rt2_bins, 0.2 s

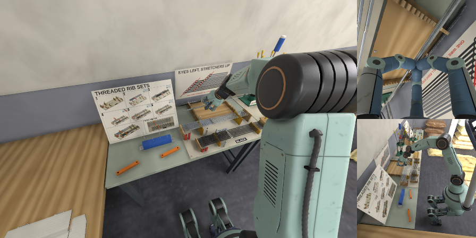R 605 -182 114, 56 0 -83, 83 2 56, 2, tips 0 -10 133, 7 5 133, -6 5 133. Base. Head -18 45. Camera 86 185 586, 67 -22 -71, -31 -95 0

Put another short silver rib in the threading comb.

0 99 142 129 128 137 128 255 128 128 128 128 128 128 128 128 128 128 128 128 128 128
